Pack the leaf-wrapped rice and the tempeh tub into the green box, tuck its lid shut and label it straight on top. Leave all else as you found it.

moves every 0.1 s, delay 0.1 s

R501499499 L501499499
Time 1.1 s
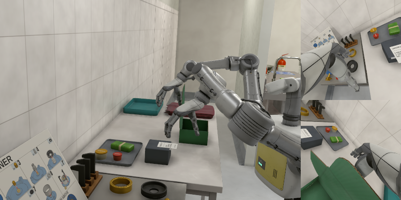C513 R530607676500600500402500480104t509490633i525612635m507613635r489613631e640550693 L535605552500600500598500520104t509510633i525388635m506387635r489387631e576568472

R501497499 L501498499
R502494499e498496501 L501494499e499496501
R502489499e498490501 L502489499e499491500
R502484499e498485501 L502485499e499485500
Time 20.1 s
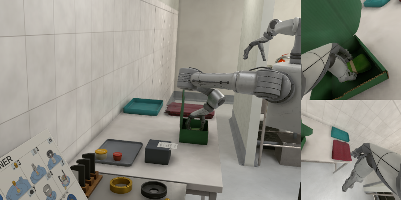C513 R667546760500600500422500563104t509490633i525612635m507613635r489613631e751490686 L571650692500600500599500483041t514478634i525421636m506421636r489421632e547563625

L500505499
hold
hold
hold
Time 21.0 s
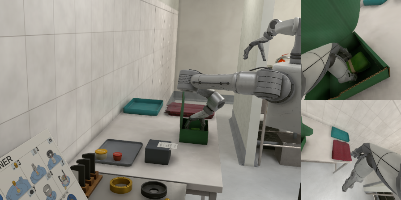C513 R667546760500600500422500563104t509490633i525612635m507613635r489613631e751490686 L571652692500600500599500483059t513486634i524411635m506412635r489411631e548565625

hold
hold
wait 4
L501498499
L500494499
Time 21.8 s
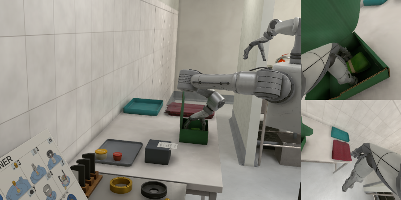C513 R667546760500600500422500563104t509490633i525612635m507613635r489613631e751490686 L571652692500600500599500483071t511493634i524406635m506406635r489406631e548565626

L500489498e498498498
L500478498
L501465499
L501459491500499500500
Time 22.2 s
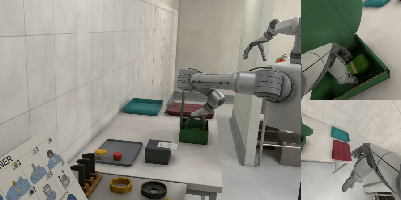C513 R667546760500600500422500563104t509490633i525612635m507613635r489613631e751489686 L571647692500600500599500483071t511493634i524406635m506406635r489405631e547562625

L501461476500497500500
L500471461500494500500
L498482451500493500500
L496490445499492500500e483483476
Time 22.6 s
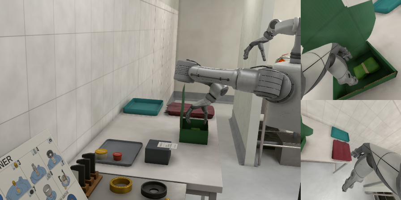C513 R668546760500600500422500563104t509490633i525612635m507613635r489613631e751489686 L571632683500600501599500488071t511493634i524406635m506406635r489405631e542552620

L494495443499492499500e485483476
L491496444499492500500e485480474
L487496445499492500500e486479472
L482497445498491500500e484486466
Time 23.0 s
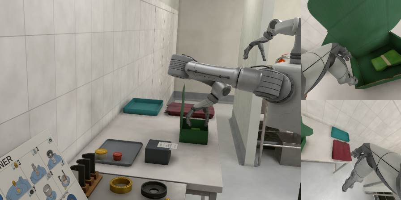C513 R667546760500600500422500563104t509490633i525612635m507613635r489613631e751490686 L568629660500600502600500499071t511493634i524406635m506406635r489405631e535545608

L477498447498491499500e482491459
L472499450499492499500
L466498454499492500500
L461499459499492500500
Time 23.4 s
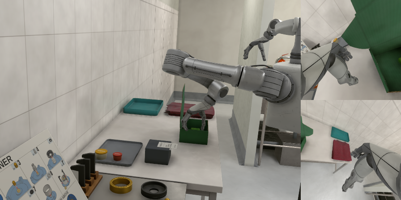C513 R667546760500600500422500563104t509490633i525612635m507613635r489613631e751490686 L557628636500600501599499512071t511493634i524406635m506406635r489405631e526538585

L457498465499492500500
L453498470499492501500
L450498475500492501500
L449498480500492500500
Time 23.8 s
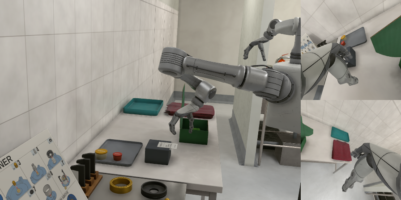C513 R667546760500600500422500563104t509490633i525612635m507613635r489613631e751490686 L540627623500600500597500523071t511493634i524406635m506406635r489405631e523536567

L447499483500492500500
L446499485500492501500
L446498487500492501500
L447498488500492501500
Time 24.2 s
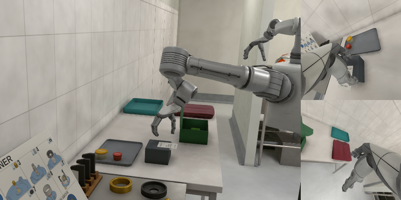C513 R667546760500600500422500563104t509490633i525612635m507613635r489613631e751490686 L515627615501600500594500535071t511493634i524406635m506406635r489405631e524534550

L447498488500492501500
L447499487500492501500
L447499486501492501500
L447499485501492501500
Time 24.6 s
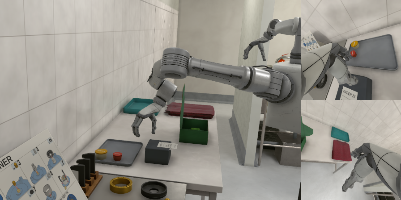C513 R667546760500600500422500563104t509490633i525612635m507613635r489613631e751490686 L494626611501600499589500545071t511493634i524406635m506406635r489405631e524535546

L447498484500492501500
L448499484500492501500
L448499484501492501500
L450499485500493501500
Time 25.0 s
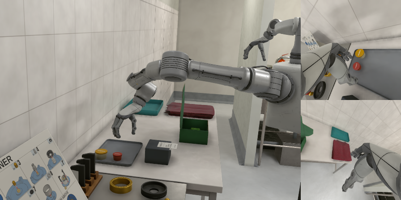C513 R667546759500600500422500563104t509490633i525612635m507613635r489613631e751490686 L471626604501600500583499556071t511493634i524406635m506406635r489405631e523538546

L454499487500493502500
L463499491500495502500
L475499494500496501500
L488499498
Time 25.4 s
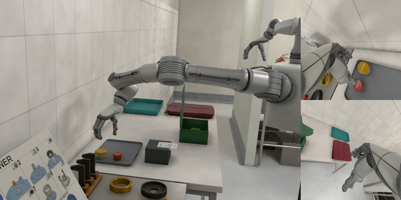C513 R667546759500600500422500563104t509490633i525612635m507613635r489613631e751490686 L451626598501600500577499563071t511493634i524406635m506406635r489405631e522543551

L496499500
hold
hold
hold
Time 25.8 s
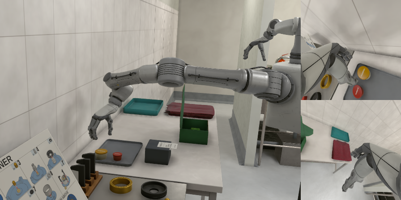C513 R667546759500600500422500563104t509490633i525612635m507613635r489613631e751490686 L448626597501600500576500565071t511493634i524406635m506406635r489405631e522545553

hold
hold
L502499501
hold
hold
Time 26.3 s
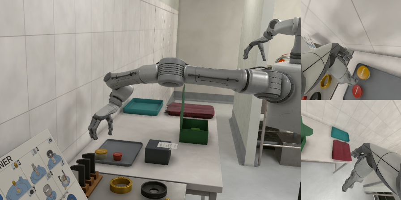C513 R667546759500600500422500563104t509490633i525612635m507613635r489613631e751490686 L448626598500600500576500565071t511493634i524406635m506406635r489405631e522545553

hold
L500505500
L500512500
L500522501
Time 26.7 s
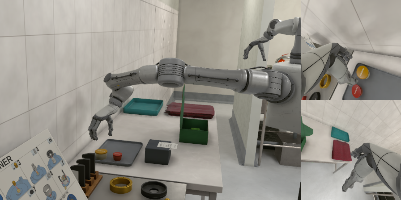C513 R667546759500600500422500563104t509490633i525612635m507613635r489613631e751490686 L448629598500600500576500565071t511493634i524406635m506406635r489405631e522546554

L500530502
L501531502
L501528500
L501522499
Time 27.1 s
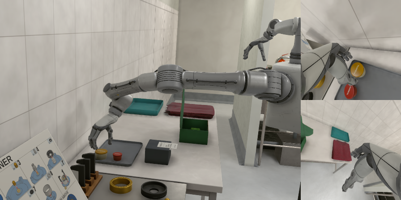C513 R667546760500600500422500563104t509490633i525612635m507613635r489613631e751490686 L447640599501600499576500565071t511493634i524406635m506406635r489405631e521552557

L501517498
L501513499
L501510499
L501505499
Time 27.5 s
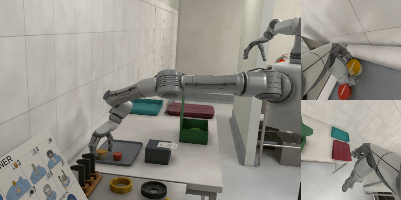C513 R667546759500600500422500563104t509490633i525612635m507613635r489613631e751490686 L448648599501600500576500565071t511493634i524406635m506406635r489405631e521558559

L501501499
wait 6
Lt500497500i500504500m500503500r500503500
Lt501494500i500508500m500507500r500507500
Lt502491500i500510500m500510500r500510500
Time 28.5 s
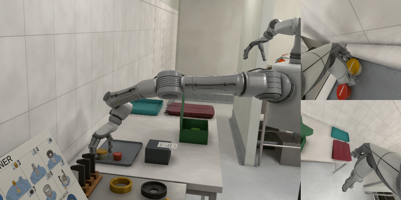C513 R667546759500600500422500563104t509490633i525612635m507613635r489613631e751490686 L448649599500600500576500565070t512492634i524406635m506407635r489406631e521558559

Lt502489500i500511500m500511500r500511500
Lt501491500i500505500m500505500r500505500
Lt500501500i501500500m500501500r500505500
Lt500497500i500502500r500503500
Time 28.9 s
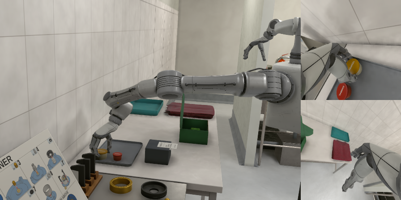C513 R667546759500600500422500563104t509490633i525612635m507613635r489613631e751490686 L448649599500600500576500565051t513484634i525416635m506417635r489418631e521558559

Lt500496499r500503500
L500496499t500494499i499504499m500502499r500502500
L500490499t500494499i500505499m500503499r500503500
L507481501501502500500t500495500
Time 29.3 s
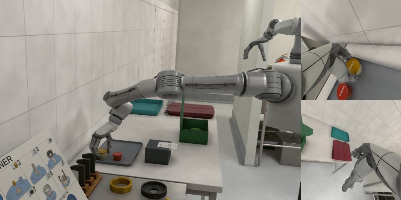C513 R667546759500600500422500563104t509490633i525612635m507613635r489613631e751490686 L447648599500600500576500565050t513483634i525417635m506417635r489421631e521558559

L517472504501505500500m500502500
L529470507500507500500t500494500i499504500
L541475510500509500500
L549480512500511500500
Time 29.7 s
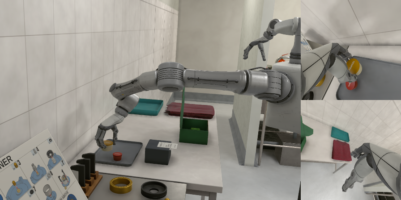C513 R667546759500600500422500563104t509490633i525612635m507613635r489613631e751490686 L456637602500600500581500559050t513483634i525417635m506418635r489423631e522549553

L551483512500511499500
L552484512500511499500
L553485511500511499500
L553486510499511499500e504483493
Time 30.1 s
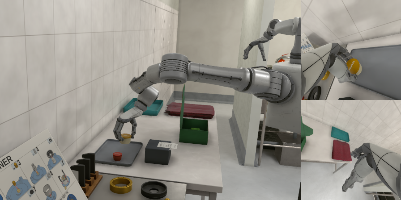C513 R667546759500600500422500563104t509490633i525612635m507613635r489613631e751490686 L477630607499600501590501545050t513483634i525417635m506418635r489423631e523540544

L553486510499511499500
L553486510500511498500
L553486510500511498500
L553486510500511499500
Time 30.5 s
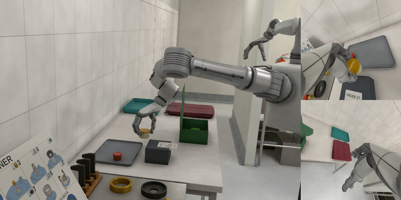C513 R667546760500600500422500563104t509490633i525612635m507613635r489613631e751490686 L500624611499600501596501529050t513483634i525417635m506418635r489423631e525534542

L553487510499511499500
L553487511499511499500
L552488513500511499500
L552488516500511499500e498492526
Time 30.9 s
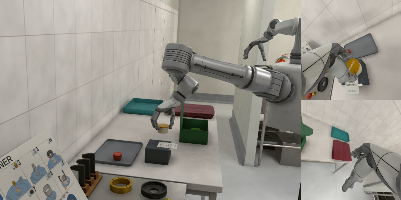C513 R667546760500600500422500563104t509490633i525612635m507613635r489613631e751490686 L525618617499600500599501511050t513483634i525417635m506418635r489423631e525530546

L552489517500511499500e499493534
L551491520500512499500e500495540
L549494524499512499500
L545496529499511499500
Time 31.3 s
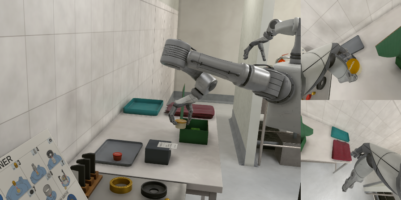C513 R667546760500600500422500563104t509490633i525612635m507613635r489613631e751490686 L546614626499600500600501494050t513483634i525417635m506418635r489423631e525527563

L542498533500511499500
L537502538500511499500
L531505542500511500500
L524509545501511500500
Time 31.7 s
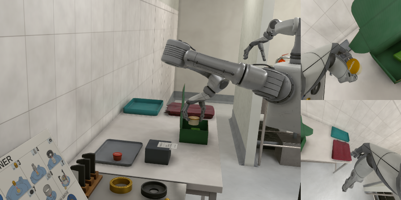C513 R667546760500600500422500563104t509490633i525612635m507613635r489613631e751490686 L561615640500600499598500480050t513483634i525417635m506418635r489423631e527529581

L518512547501511499500
L512513546501511499500
L506513543501510500500
L501511535501508500500
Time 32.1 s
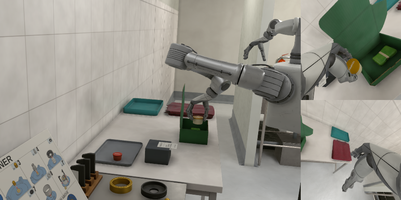C513 R667546760500600500422500563104t509490633i525612635m507613635r489613631e751490686 L568620661500600499594500465050t513483634i525417635m506418635r489423631e532534599

L499508523501505500500
L499504511502503500500
L499501503
hold
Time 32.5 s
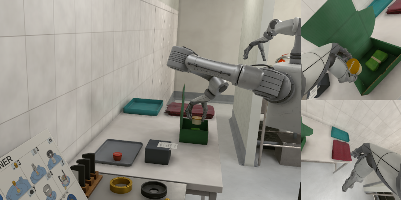C513 R667546760500600500422500563104t509490633i525612635m507613635r489613631e751490686 L568624670500600500591500459050t513483634i525417635m506418635r489423631e534537605

hold
hold
Lt500494499
hold
